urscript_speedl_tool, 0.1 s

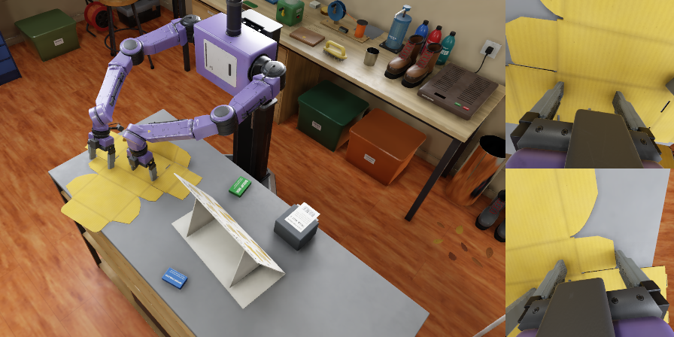R -564 1226 1093, -13 95 -29, -86 4 50, 94. L -380 1230 1043, 0 100 -1, -86 0 52, 94. Base. Camera 2065, 4 75 66, 100 -6 0

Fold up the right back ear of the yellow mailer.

speedl(in_tool([0.015, -0.017, -0.043, 0.15, 0.01, -0.06]), a=5) # right
rq_move(0) # right
speedl(in_tool([0.000, 0.000, 0.000, 0.00, 0.00, 0.00]), a=5) # left
rq_move(0) # left
set_base([0.000, 0.000, 0.00])
